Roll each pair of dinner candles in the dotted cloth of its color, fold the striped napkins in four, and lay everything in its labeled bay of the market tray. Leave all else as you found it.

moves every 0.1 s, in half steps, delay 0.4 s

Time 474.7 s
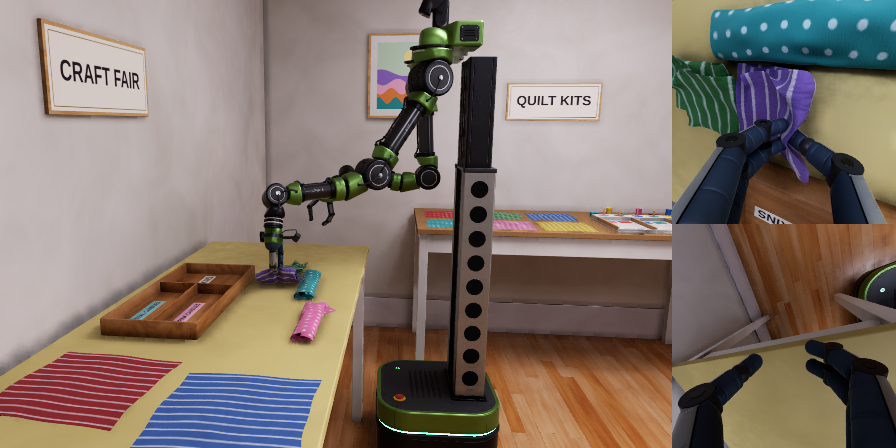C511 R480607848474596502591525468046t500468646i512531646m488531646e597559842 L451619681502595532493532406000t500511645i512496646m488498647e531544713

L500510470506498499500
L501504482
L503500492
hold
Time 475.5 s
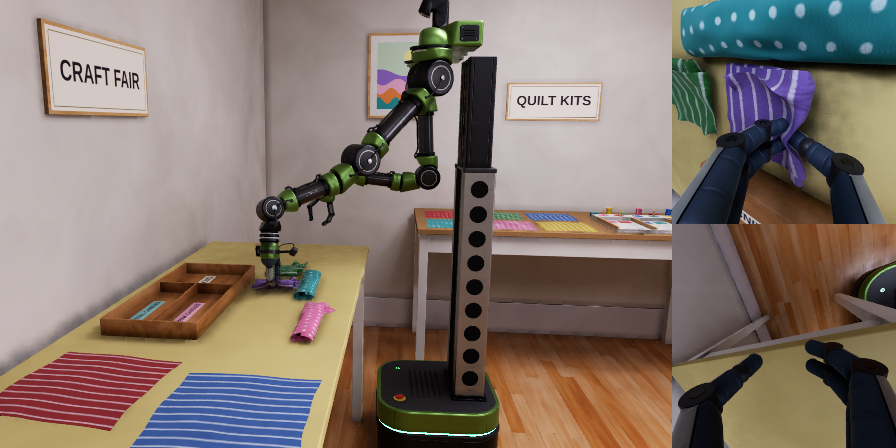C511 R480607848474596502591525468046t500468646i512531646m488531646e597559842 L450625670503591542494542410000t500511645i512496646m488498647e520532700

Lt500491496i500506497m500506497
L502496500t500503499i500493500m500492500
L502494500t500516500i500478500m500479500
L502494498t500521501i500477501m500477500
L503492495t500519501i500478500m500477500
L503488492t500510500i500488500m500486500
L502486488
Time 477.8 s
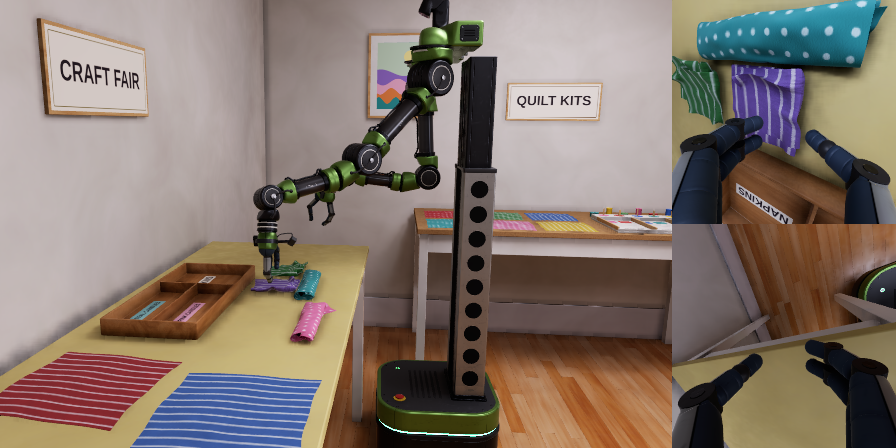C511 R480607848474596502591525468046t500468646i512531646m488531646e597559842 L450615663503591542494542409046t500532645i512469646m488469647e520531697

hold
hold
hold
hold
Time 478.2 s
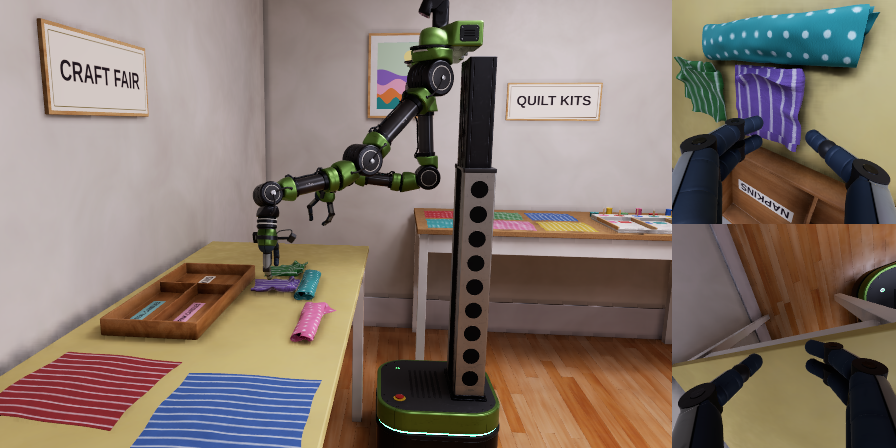C511 R480607848474596502591525468046t500468646i512531646m488531646e597559842 L449612662503591542494542409046t500532645i512469646m488469647e521531697

L503496504
hold
hold
L503496504
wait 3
R504498497500498498500 L507496517496508503500
R505498491 L511492537493514505500
R506498483499496496500 L517488562487524510500
R507498477499494494500 L522484582484530512500
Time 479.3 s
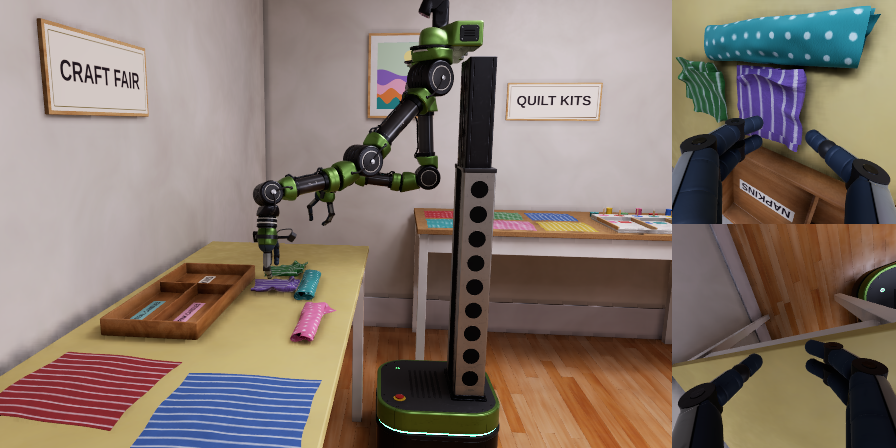C511 R480607848474596502591525468046t500468646i512531646m488531646e597559842 L450612663503591542494542409046t500532645i512469646m488469647e521532698

R508498473501492494500 L526482593480536513500
R508498473501492494500 L526482597480538513500
R508498473501494494500 L526482597480538513500
R508498473499494492500 L526484597480536515500
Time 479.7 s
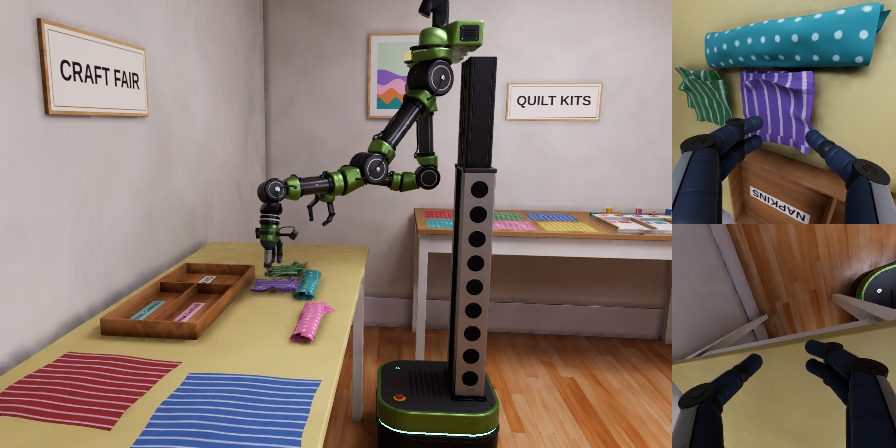C511 R480607845476597501593523470046t500468646i512531646m488531646e597559842 L452611671503593535481535408046t500532645i512469646m488469647e530542706

R508498471499494492500 L526484597480536515500
R508498471499492494500 L528486597480538515500
R508498471501492494500 L528486595480538513500
R508498471501492494500 L528486595480538513500
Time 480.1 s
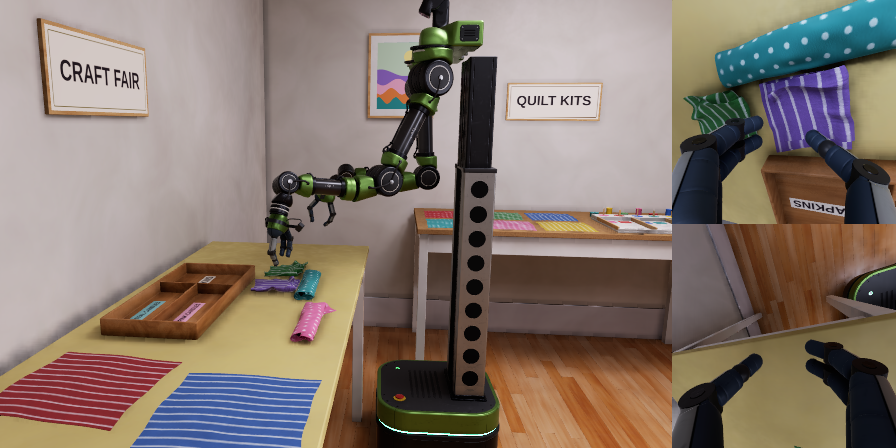C511 R481607841479598501594520474046t500468646i512531646m488531646e596559842 L455608685502597524461523411046t500532645i512469646m488469647e540550716

R508496471501494494500 L530488595480536513500
R508498471499494492500 L530490595482536513500
R508496471499494492500 L532492594485538510500
R508498473499492492500 L534494594491542505500
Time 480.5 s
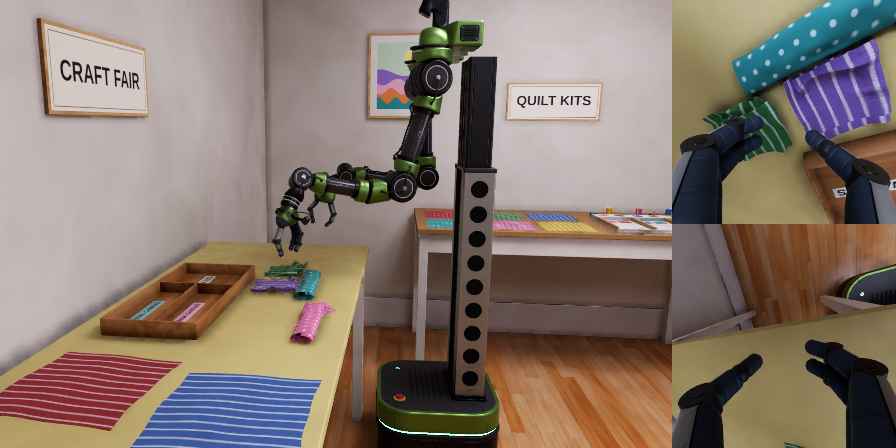C511 R483607835484599500596516478046t500468646i512531646m488531646e594559843 L460606704497600509438506422046t500532645i512469646m488469647e557557728

R508498471501492494500 L536498594496544501500
R508498471501494494500 L538500592497544496500
R508498471501494494500 L538500592497544496500
R508498471499494494500 L540502593499544494500
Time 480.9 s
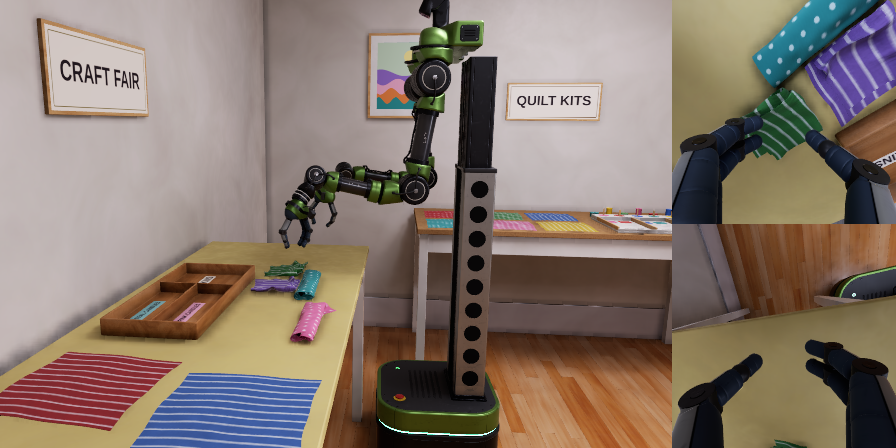C511 R484607830488599500598512481046t500468646i512531646m488531646e593559843 L464604718492600501424495435046t500532645i512469646m488469647e567559731

R508498471499492492500 L540502593499544494500
R508498471499492492500 L542504593499546494500
R508498471501492492500 L541504591499546496500
R508498471501494494500 L541504591499544496500
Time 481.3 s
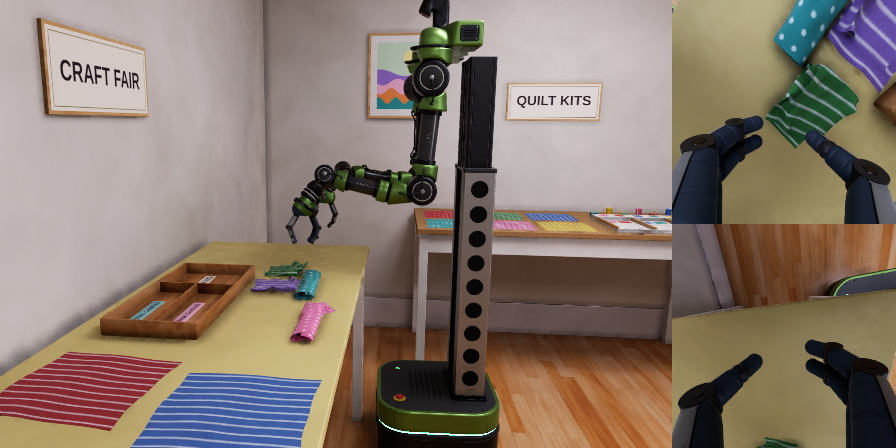C511 R485607825492600500599508486046t500468646i512531646m488531646e591560842 L471604736494600500408495461046t500532645i512469646m488469647e576560732

R506496473501494494500 L536502584499540496500
R507496477 L533502574499536496500
R505498481499496496500 L526502555499528496500
L518502538500518498500
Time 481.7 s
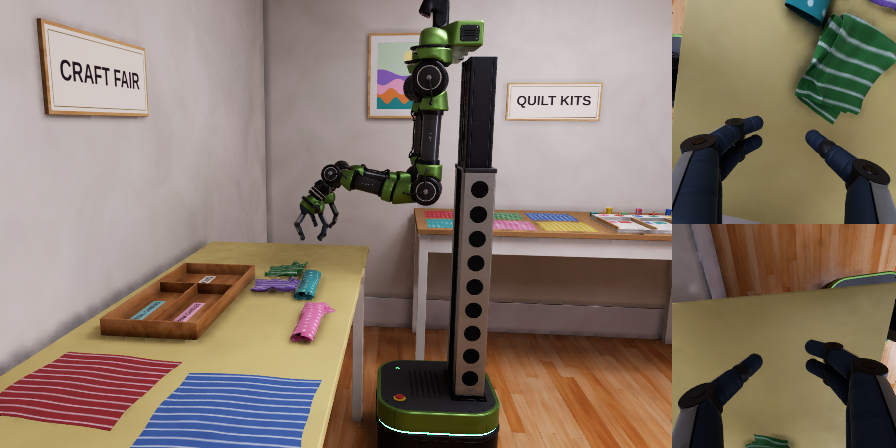C511 R486607820496600500599504490046t500468646i512531646m488531646e589560842 L478605750497600500401497484046t500532645i512469646m488469647e579560731

R503498493 L511500521
L505500509502504500500
hold
hold
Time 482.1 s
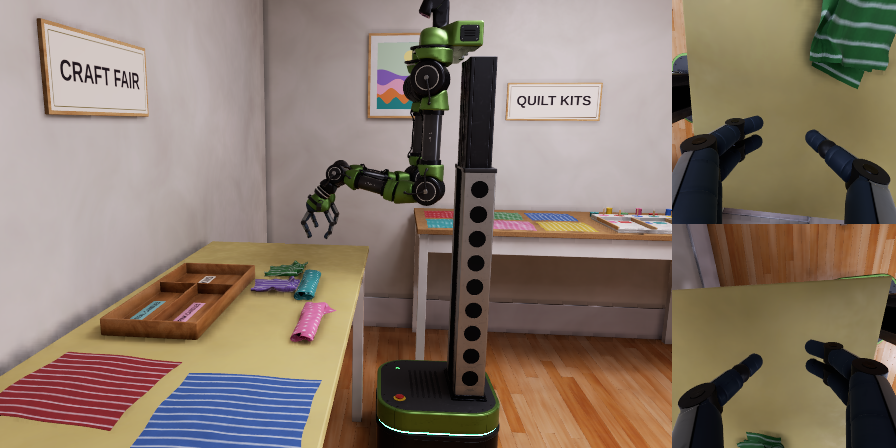C511 R487606816499600500600501493046t500468646i512531646m488531646e587560841 L483606763499600499400500505046t500532645i512469646m488469647e581560731

hold
hold
hold
L502500498
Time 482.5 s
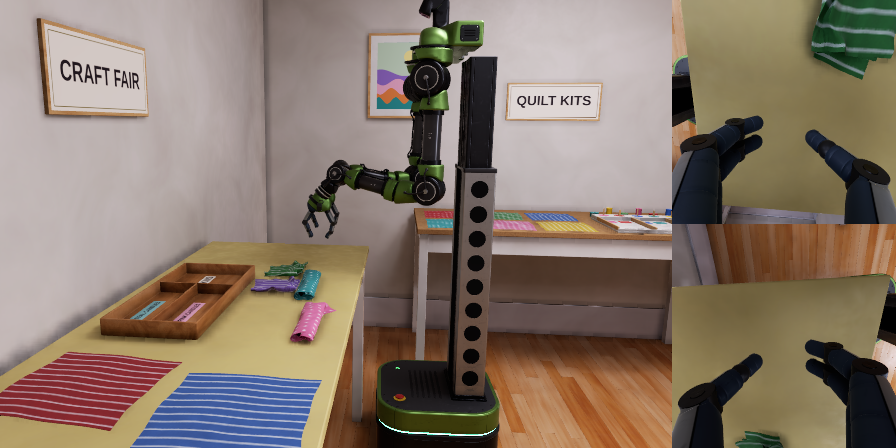C511 R487606816499600500600501493046t500468646i512531646m488531646e587560841 L483606764500600500400500507046t500532645i512469646m488469647e581560731

hold
L502500498
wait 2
B500501500
B500504500
B500508500
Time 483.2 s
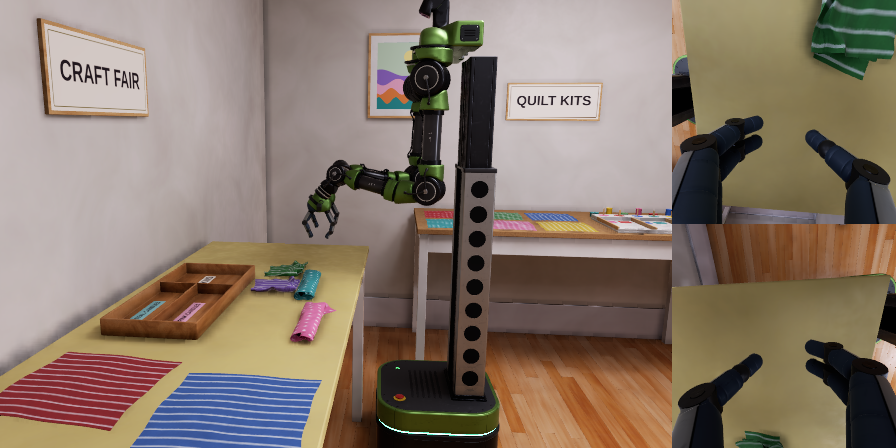C511 R487606816499600500600501493046t500468646i512531646m488531646e587560841 L483606764500600500400500507046t500532645i512469646m488469647e581560731

B500511500
B500515500
B501519500
B501523500
B501526500
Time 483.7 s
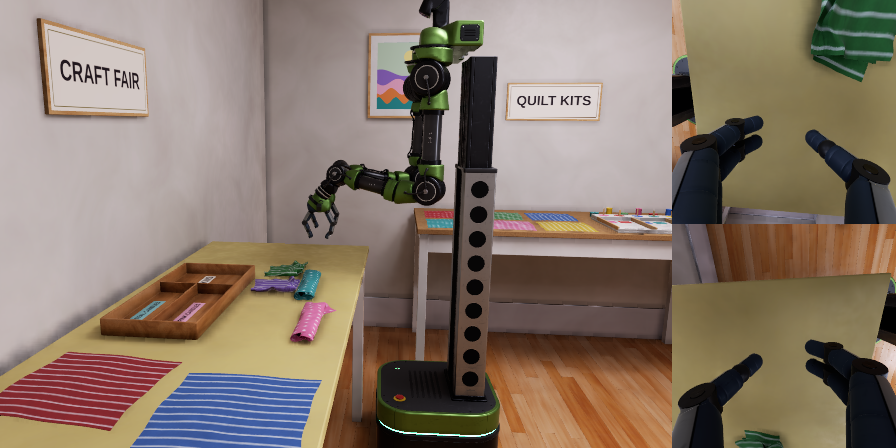C511 R487606814499600500600501493046t500468646i512531646m488531646e586560838 L483606762500600500400500507046t500532645i512469646m488469647e581560728

B500529501
B501533501
B501537500
B501540500
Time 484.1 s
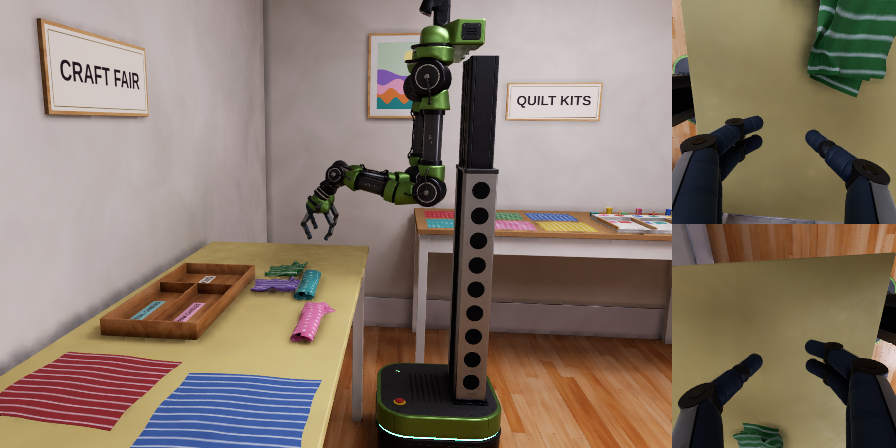C511 R486606807499600500600501493046t500468646i512531646m488531646e586560832 L482606755500600500400500507046t500532645i512469646m488469647e580560721

B501543500
B501546500
B501549500
B501552501
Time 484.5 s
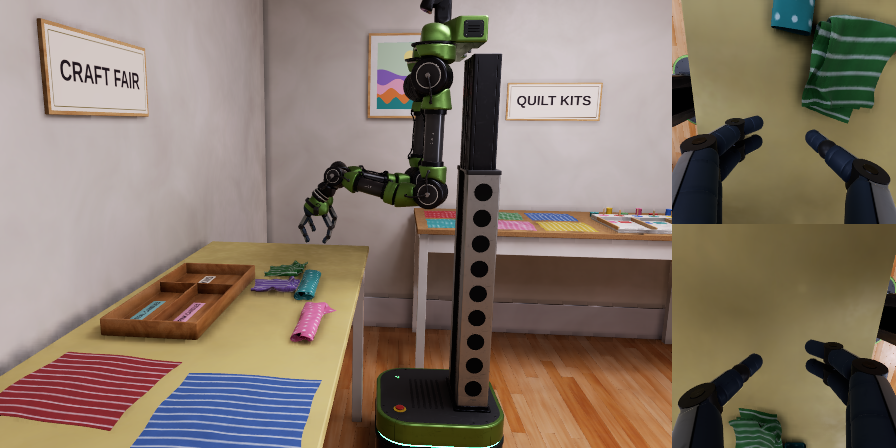C511 R485606790499600500600501493046t500468646i512531646m488531646e584560814 L481606739500600500400500507046t500532645i512469646m488469647e578560703

B501555501
B501557501
B501559500
B501562500
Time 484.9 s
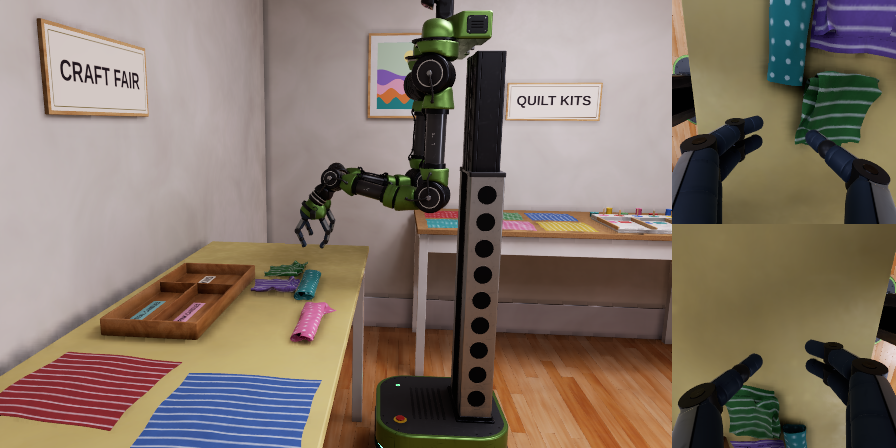C511 R482606770499600500600501493046t500468646i512531646m488531646e582560793 L479606718500600500400500507046t500532645i512469646m488469647e576560682

B502564500
B502566501
B502567501
B501569501
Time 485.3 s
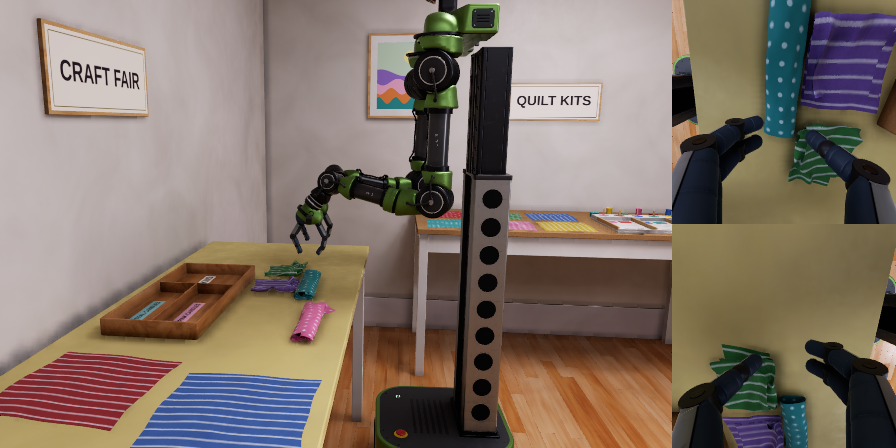C511 R480606748499600500600501493046t500468646i512531646m488531646e580560774 L477606696500600500400500507046t500532645i512469646m488469647e575560663

B501570500
B501572500
B502572500
B502573501
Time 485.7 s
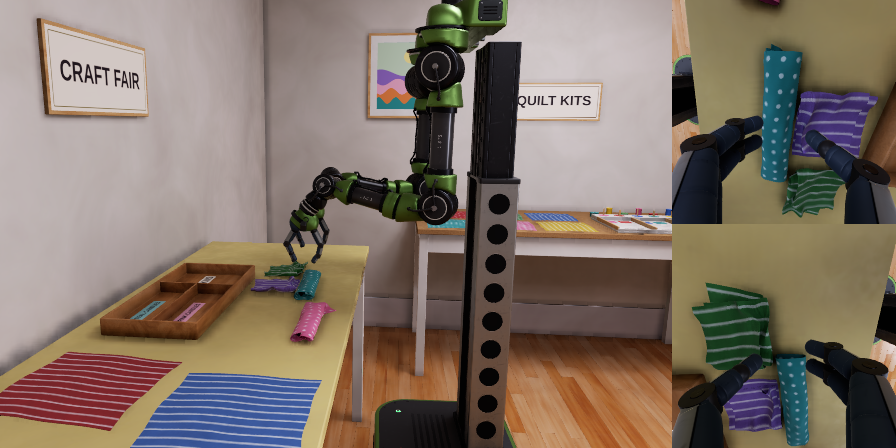C511 R478606720499600500600501494046t500468646i512531646m488531646e577560746 L474606668500600500400500507046t500532645i512469646m488469647e572560635

B502574501
B502574501
B502574500
B501574500
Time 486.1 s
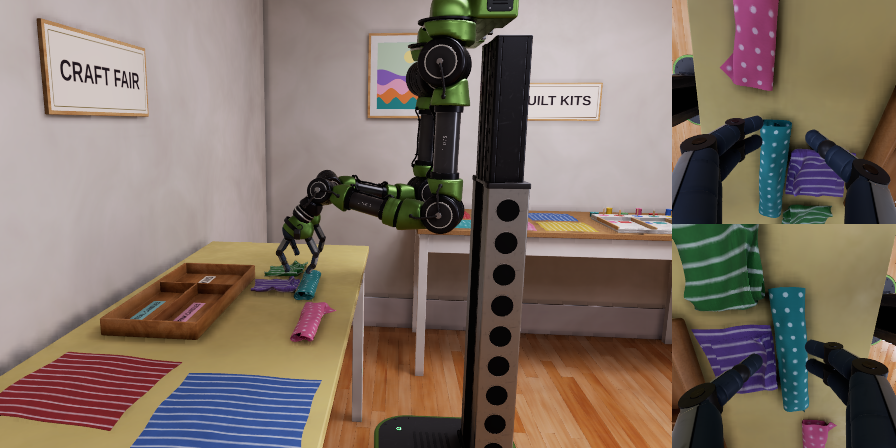C511 R475606689499600500600501494046t500468646i512531646m488531646e574560715 L472606637500600500400500506046t500532645i512469646m488469647e569560604

B501574501
B501573501
B502573501
B502572500
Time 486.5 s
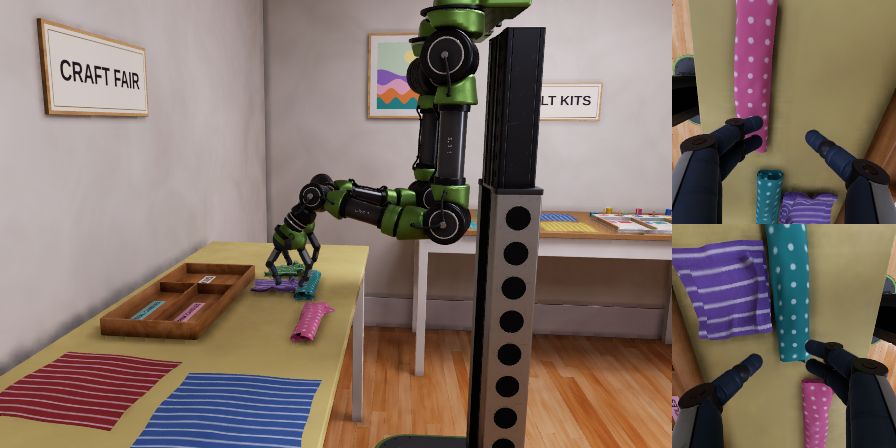C511 R472606656499600500600501494046t500468646i512531646m488531646e571560683 L468606605500600500400500506046t500532645i512469646m488469647e566560572

B502571500
B501570500
B501569501
B502567501
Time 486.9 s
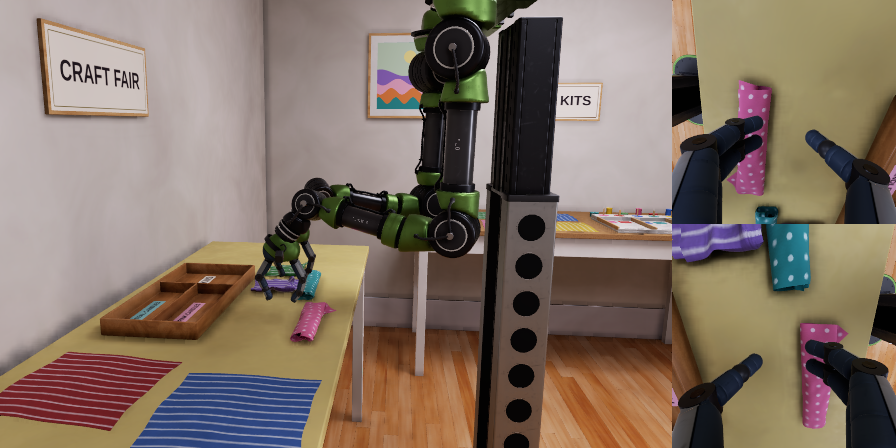C511 R469606624499600500600501494046t500468646i512531646m488531646e568560651 L466606573500600500400500506046t500532645i512469646m488469647e564560541

B502565501
B501563500
R500500502 B501561500
B502558500
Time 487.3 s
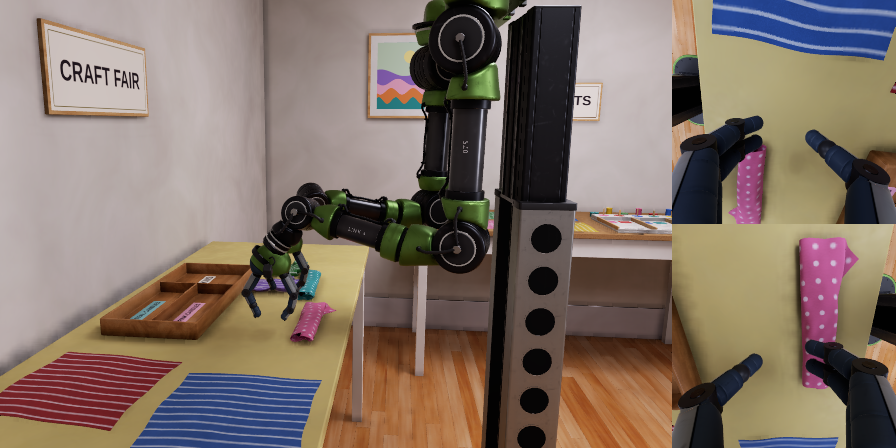C511 R466606590499600500600501494046t500468646i512531646m488531646e565560614 L463606538500600500400500506046t500532645i512469646m488469647e561560503

B501556501
B501553501
B501551500
B501548500
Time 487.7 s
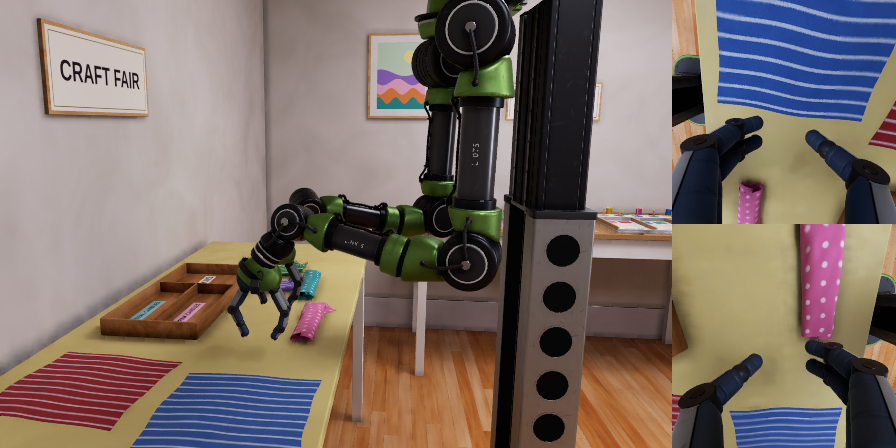C511 R464606566500600500600501494046t500468646i512531646m488531646e563560593 L461606514500600500400500506046t500532645i512469646m488469647e559560483

B501545500
B501542501
B501539500
B501535500
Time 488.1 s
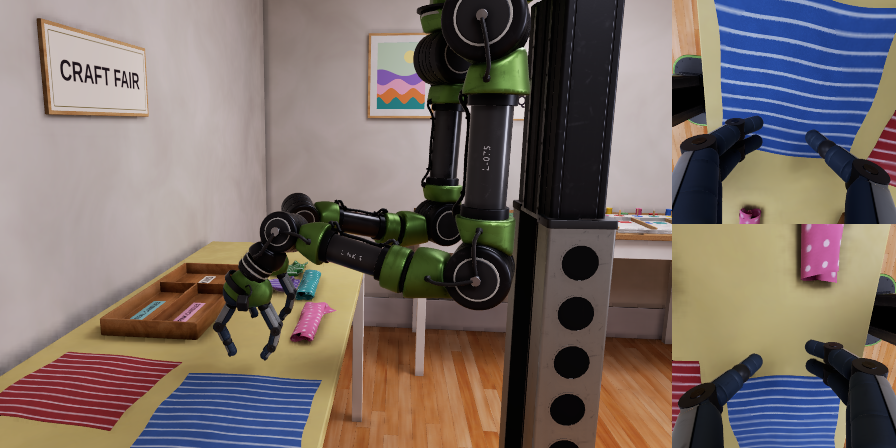C511 R462606543499600500600501494046t500468646i512531646m488531646e561560570 L459606491500600500400500506046t500532645i512469646m488469647e557560459

B501531500
B501528501
B500525500
B500521500
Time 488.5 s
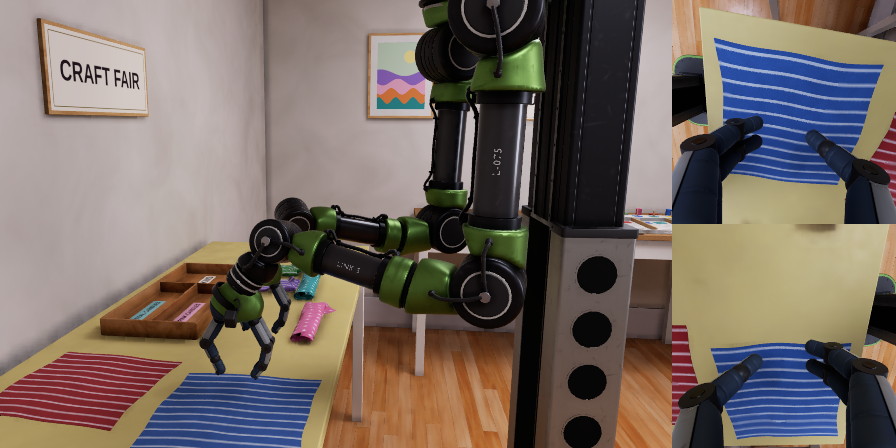C511 R460606524499600500600501495046t500468646i512531646m488531646e560560552 L458606472500600500400500506046t500532645i512469646m488469647e556560441

B500517500
B501514500
B500510500
B500506500
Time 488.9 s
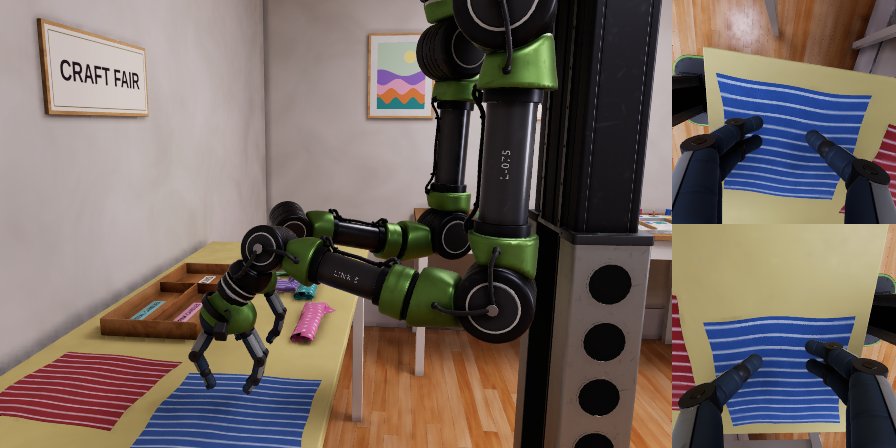C511 R459606511499600500600501495046t500468646i512531646m488531646e558560537 L456606459500600500400500506046t500532645i512469646m488469647e555560426

hold
hold
hold
R501506504 L501506504
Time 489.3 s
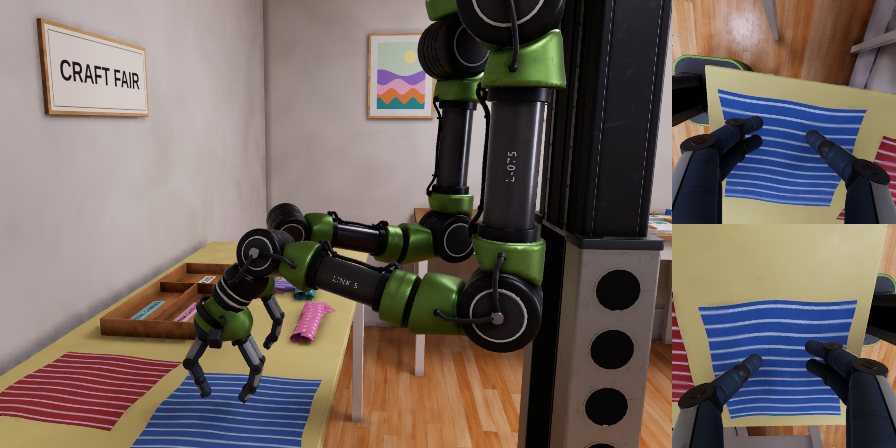C511 R459606505499600500600501495046t500468646i512531646m488531646e558560533 L456606454500600500400500506046t500532645i512469646m488469647e554560422

R499514506 L499514504
R497524508500502500500 L495524509
R498532512 L492530513500502500500
R496536515 L490536515
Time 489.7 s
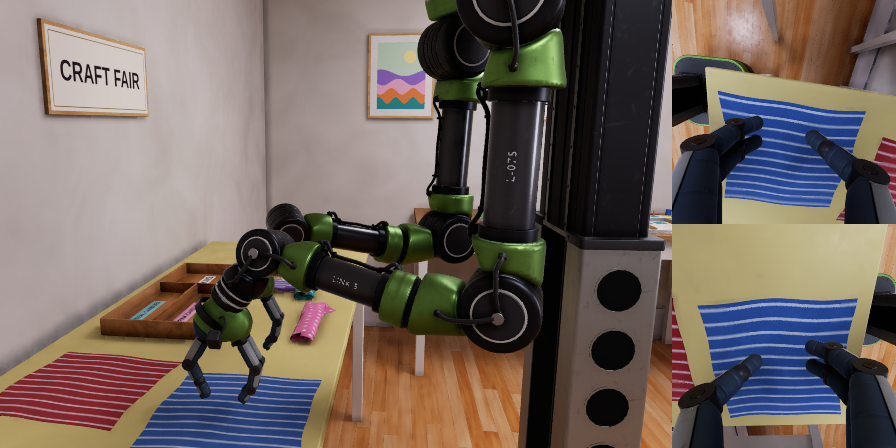C511 R459606505499600500600501495046t500468646i512531646m488531646e558560532 L456606454500600500400500506046t500532645i512469646m488469647e554560422

R496538517500502500500 L490538515
R496538517 L490538515500502500500
R496538515500502500500 L492538515
R498538512500502500500 L494538513500502500500
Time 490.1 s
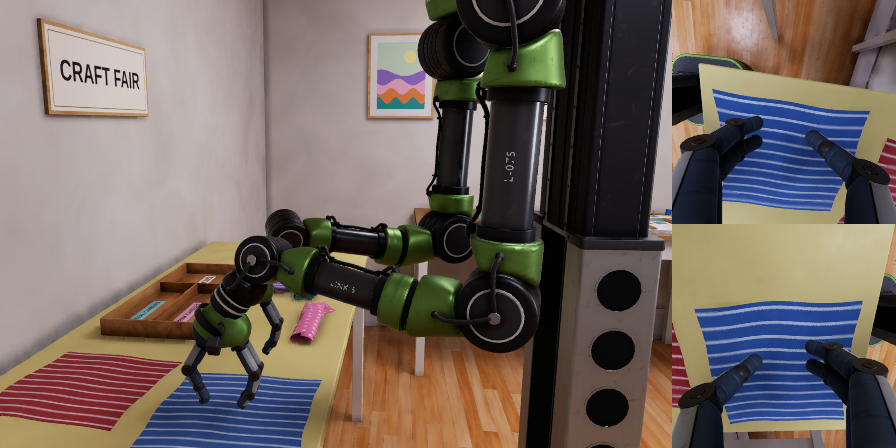C511 R458610507500600500600500494046t500468646i512531646m488531646e558560532 L455610455500600500400500506046t500532645i512469646m488469647e553560422

R497540510 L494538513
R499540510 L495540511
R499540508 L497540508
R499536504 L499538504
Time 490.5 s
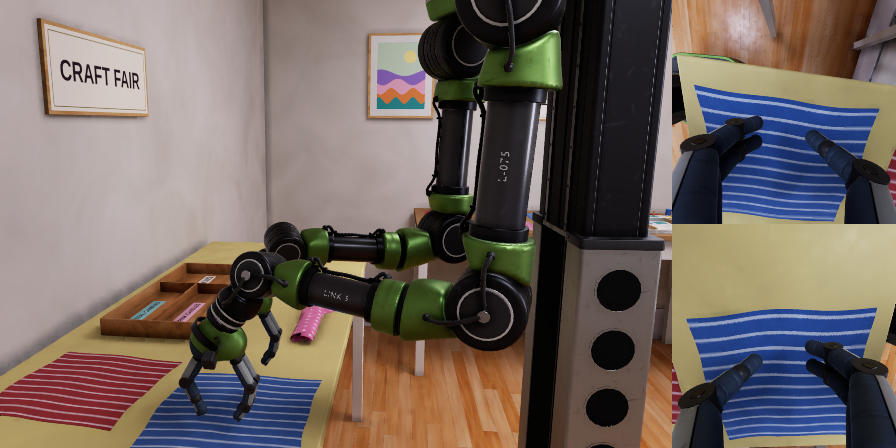C511 R457617509500600500600500493046t500468646i512531646m488531646e558560532 L453617457500600500400500507046t500532645i512469646m488469647e550560423

R500532502 L500532502
R500524500 L502524500
R502516500 L502516500
R502508500
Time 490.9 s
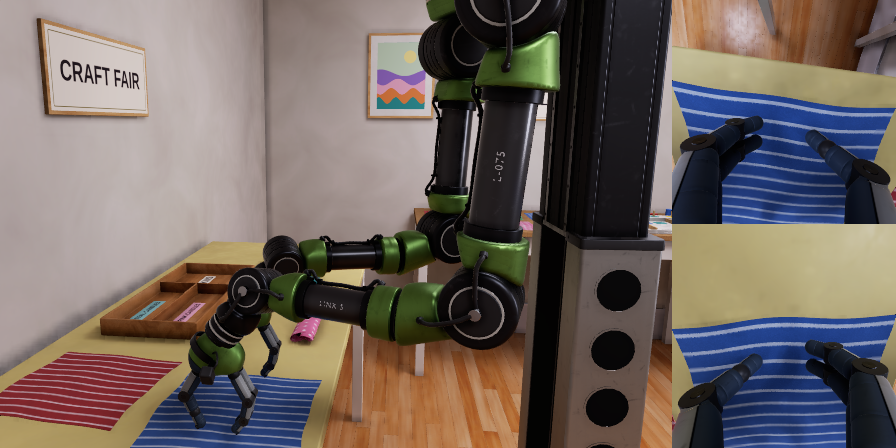C511 R457624511500600500600500492046t500468646i512531646m488531646e557560532 L452624459500600500400500507046t500532645i512469646m488469647e548560424

L500502500
hold
hold
Rt500505500i500496500m500495500 Lt500495500i500505500m500505500
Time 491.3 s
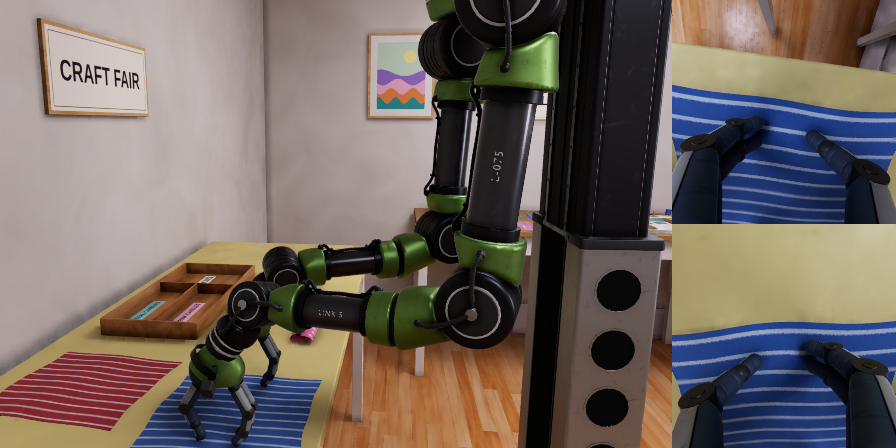C511 R456629511500600500600500492046t500468645i512531646m488531646e556560532 L452629460500600500400500507046t500532645i512469646m488469647e548559425

hold
Rt500505500
Rt500505500i500496500m500496500 Lt500495500i500505500m500505500
Rt500505500i500496500m500496500 Li500504500m500505500
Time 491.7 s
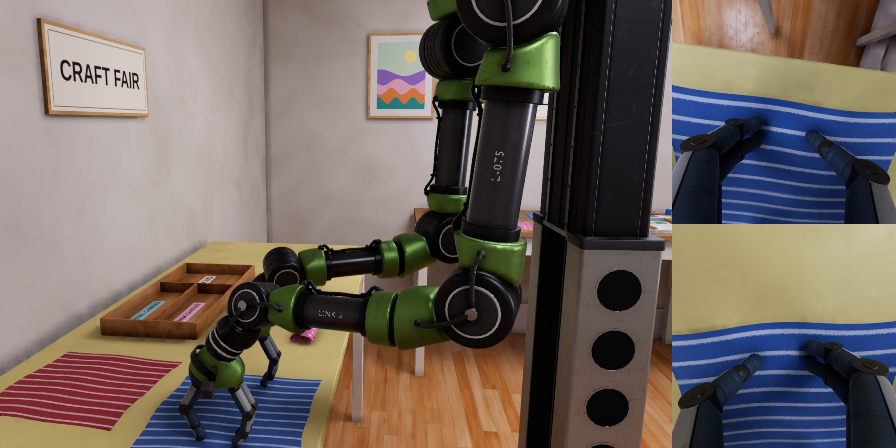C511 R456629511500600500600500492046t500468645i512531646m488531646e556560532 L452629460500600500400500507046t500532645i512469646m488469646e547559425

Rt500505500i500496500m500496500 Lt500495500i500504500
Rt500505500i500496500m500496500 Lt500496500i500504500m500505500
Rt500505500i500496500m500496500 Lt500496500i500504500m500504500
Rt500505500i500496500m500496500 Lt500496500i500504500m500504500
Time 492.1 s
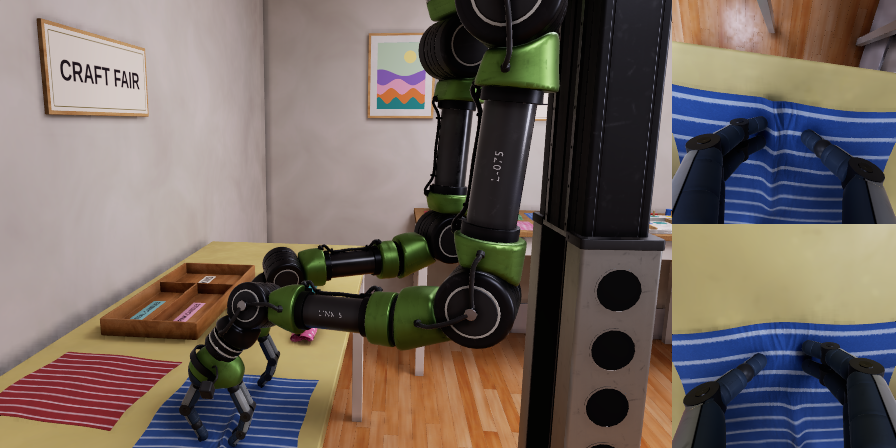C511 R456629511499600500600501492036t500473645i512527646m488526646e556560532 L451629460500600500400500507035t500527645i512475646m488474646e547559425

Rt500505500i500496500m500496500 Lt500496500i500504500m500504500
Rt500505500i500496500m500496500 Lt500496500i500504500m500504500
Rt500504500i500496500m500496500 Lt500496500i500504500m500504500
Rt500504500m500496500 Lt500496500i500504500m500504500
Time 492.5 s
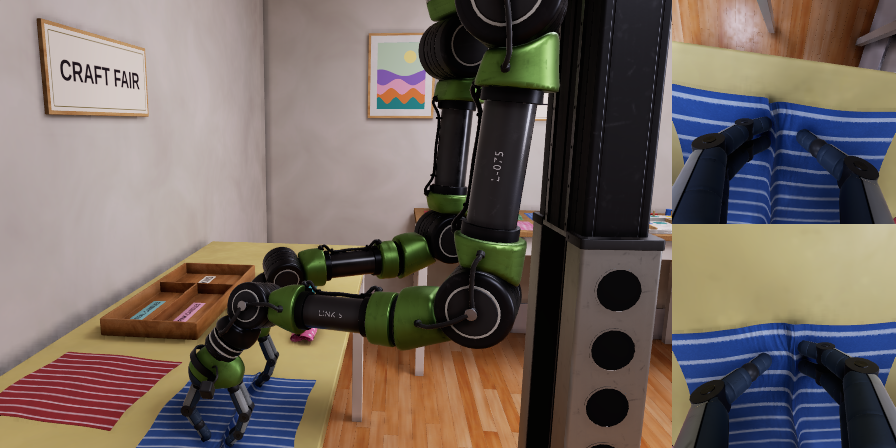C511 R456629511499600500600501492026t500479645i512523646m488522646e556560532 L451629460500600500400500507026t500522645i512479646m488479646e547559425

Rt500504500i500496500m500496500 Lt500496500i500504500m500504500
Rt500504501m500496501 Lt500496500i500504500m500504500
Rt500504501i500497501m500496501 Lt500496500i500504500m500504500
Rt500504500i500497500m500496500 Lt500496500i500504500m500504500
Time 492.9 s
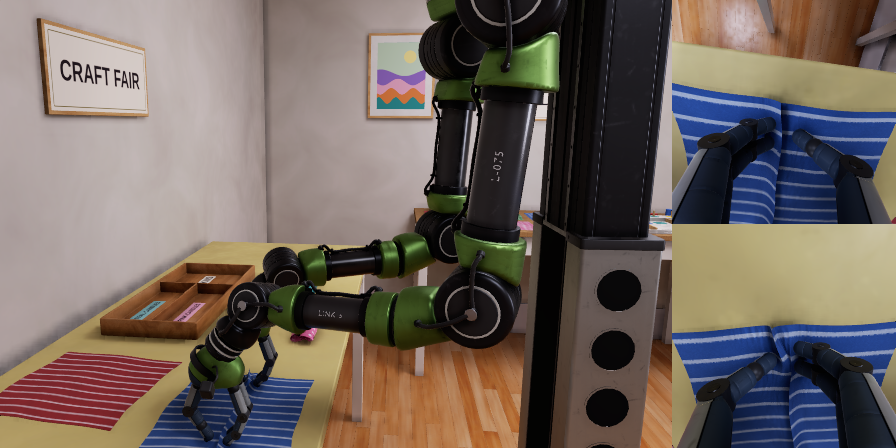C511 R456629511499600500600501492017t500484645i512518646m488517646e556560532 L451629460500600500400500507017t500517645i512483646m488483646e547559425

Rt500505500i500496501m500495500 Lt500496500i500504500m500504500
Rt500505500i500495500m500494500 Lt500496500i500504500m500504500
Rt500505500i500495500 Li500504500m500504500
Rt500505500i500495500m500494500 Lt500496500i500504500m500504500
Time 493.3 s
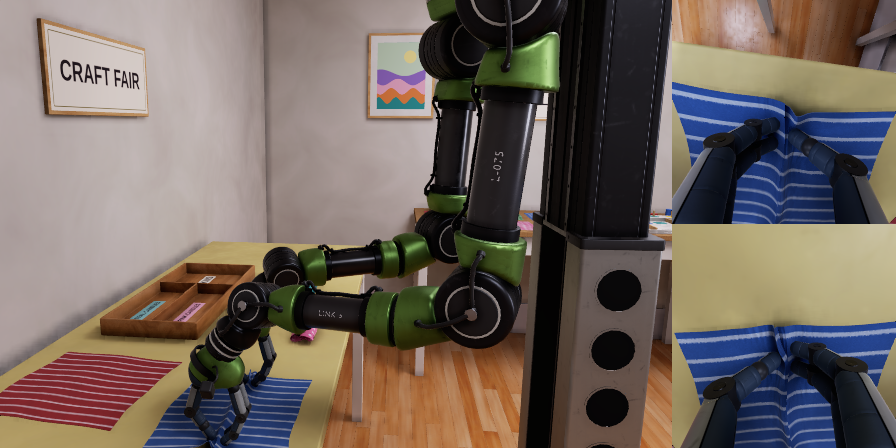C511 R456629511499600500600501492008t500488646i512515646m488513647e556560532 L451629460500600500400500507008t500513645i512488646m488487646e547559425

Rt500501500i500495500m500494500 Li500505500m500505500
Ri500494499m500498499 Lt500496500i500505500m500505500
Ri500493499 Lt500501500i500506500m500506500
Ri500493499 Lt500500499i500501499m500507499
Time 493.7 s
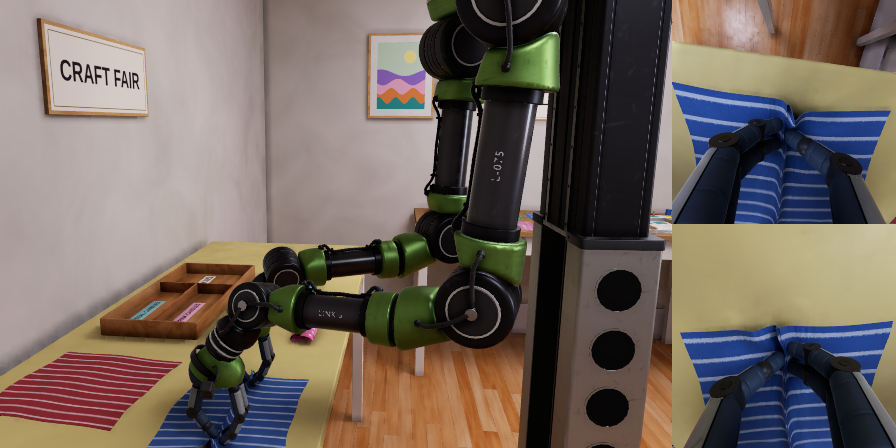C511 R456628511499600500600501492000t500493646i512511647m488509647e556560532 L452629460500600500400500507000t500509645i512491647m488492647e547559425

Ri500493499 Lt500497499i500503499m500503499
Rt500503499i500498499m500497499 Lt500491497i500506497m500505497
Rt500508496i500494497m500493497 Lt500487495i500510496m500508496
Rt500512494i500491495m500490496 Lt500485493i500512495m500511495
Rt500515493i500488495m500488495 Lt500485493
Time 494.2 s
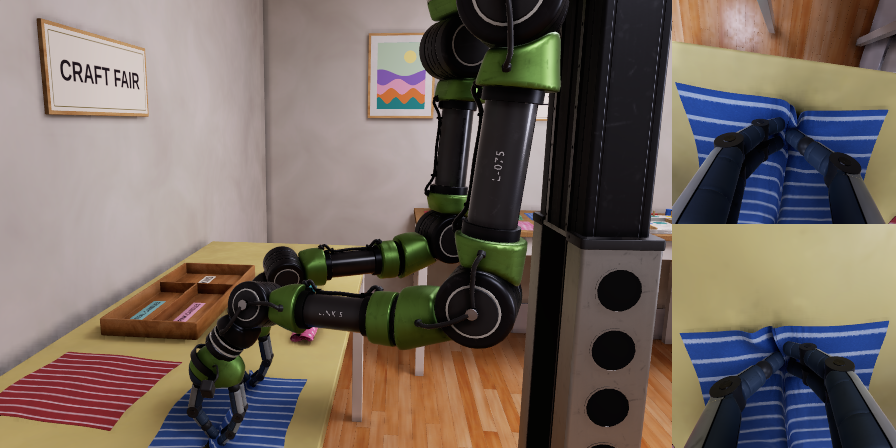C511 R456628511499600500600500492000t500492646i512507647m488509647e556560532 L452629460500600500400500507000t500511646i512493647m488495648e547559425

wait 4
R502492502 L502492500
R500478502 L502478500
R498456502 L498458500
R496440502 L498440500
R494430503 L496432502
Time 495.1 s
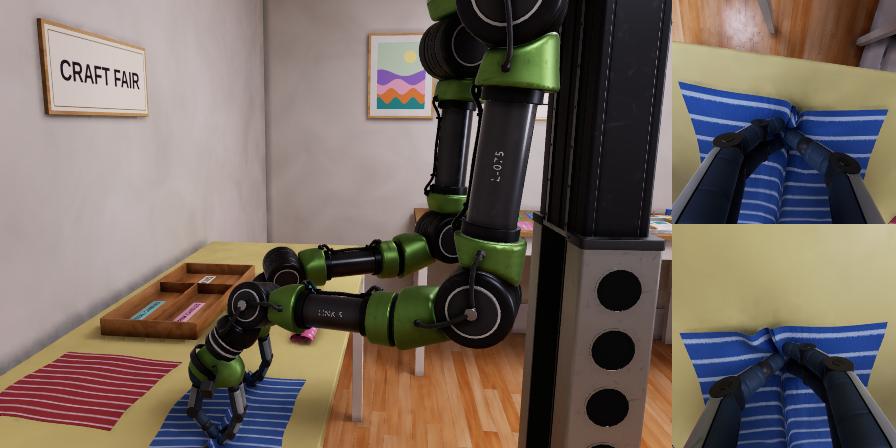C511 R456629511500600500600500492000t500492646i512506647m488509647e556560532 L452628460500600500400500507000t500509646i512493647m488494647e547560425

R490428503 L494430503
R486428504 L488430504
R480432505 L482432504
R473436508 L474434505
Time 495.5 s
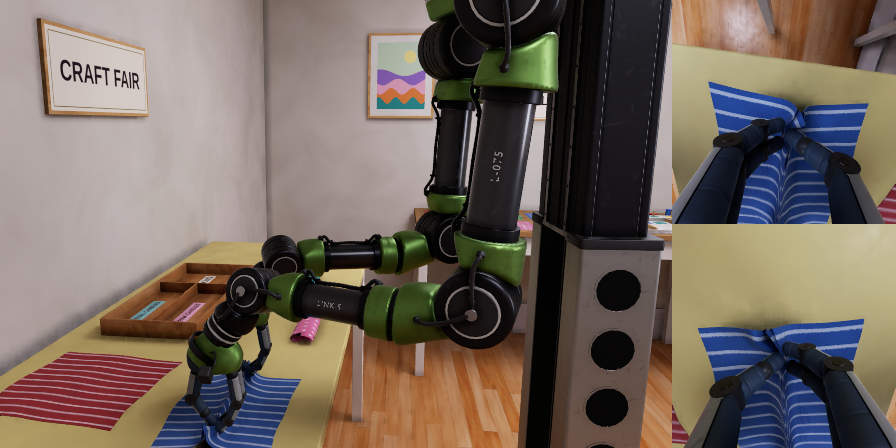C511 R455621512500600500600500492000t500493646i512506647m488509647e557560532 L451621460500600500400500507000t500509646i512493647m488494647e548560424

R465440509 L467440508
R455446510500498500500 L459446509
R449454511 L453452510500498500500
R443462511 L445460509
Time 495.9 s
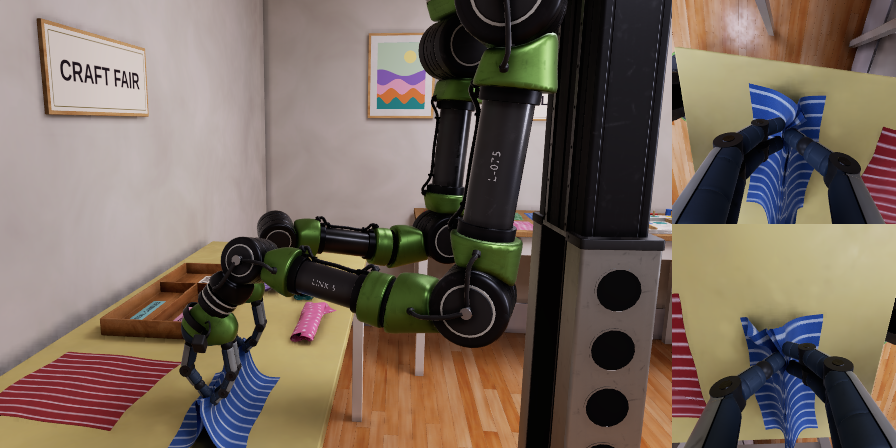C511 R453609512500600500600500492000t500493646i512506647m488508647e555560532 L449609461500600500400500508000t500509646i512493647m488494647e546559425

R439470510 L441468510
R435478510 L437478510
R433484511 L435484510
R431490511 L433490509
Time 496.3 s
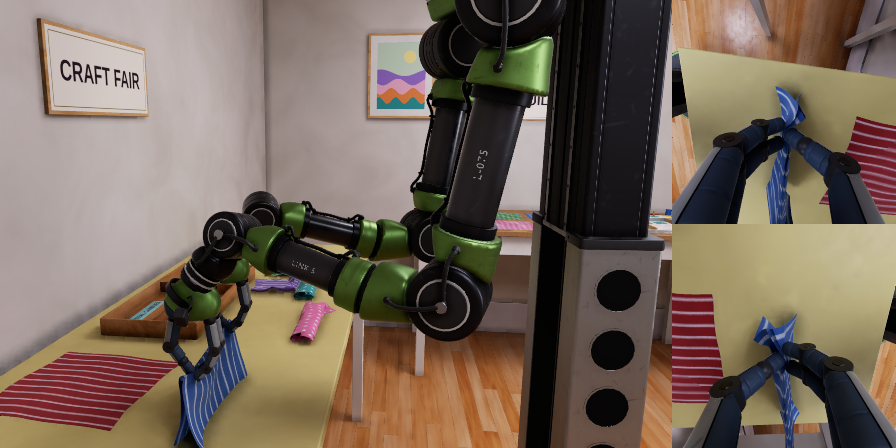C511 R444600514500600500600500493000t500493646i512506647m488508647e547559530 L441600463500600500400500507000t500509646i512493647m488494647e539559428

R433494509 L434494506
R437498508 L438498506
R444500507 L446500507
R458500505 L460500505
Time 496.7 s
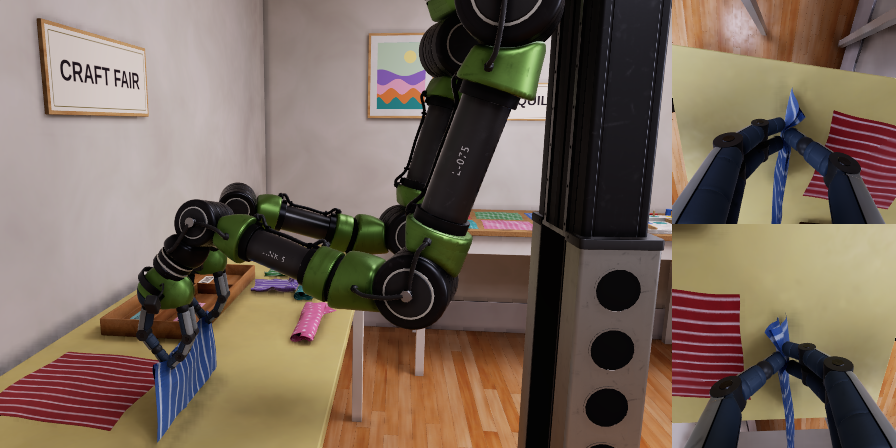C511 R433597516500600500600500493000t500493646i512506647m488508647e536557529 L430597464500600500400500507000t500509646i512493647m488494647e528556432

R476500505 L476500503
R496504502501498504500 L496504501501500504500
R514510500501498508500 L514510498501500508500
R532518498502500514500 L532520496500500514500
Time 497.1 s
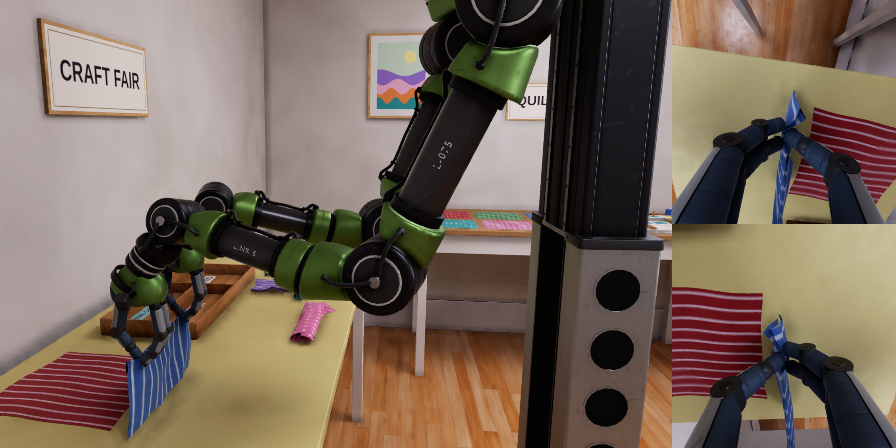C511 R422597517500600500600500493000t500493646i512506647m488508647e525553528 L419597466501600500400501507000t500509646i512493647m488494647e518552435

R544526496502500516500 L542528495500500516500
R548530498500500518500 L548532496500500518500
R548534498501500520500 L548534496503500520500
R548536498501500520500 L548534498503500520500
